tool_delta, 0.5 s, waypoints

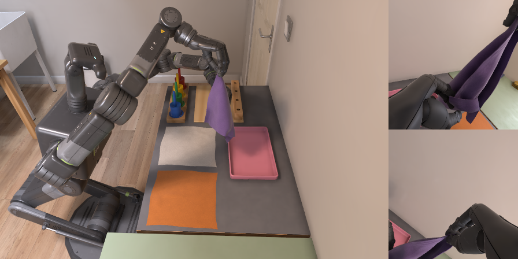R 70 458 791, 29 90 -32, 94 -33 -6, 0, tips 16 45 124, 22 54 127, 5 50 126, -12 46 122, -28 49 109. L 58 643 833, -39 46 -79, -90 0 45, 9, tips 15 -34 124, 23 -59 126, 6 -59 125, -10 -40 66, -21 -39 59. Base. Camera 891, -2 67 74, 100 4 0

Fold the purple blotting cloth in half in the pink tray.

R498503494500500500500t504532483i497478490m501488494r500500500l500500500 L495499502501497499501t500499500i500500500m500500499r500500501l501501500 B500500500
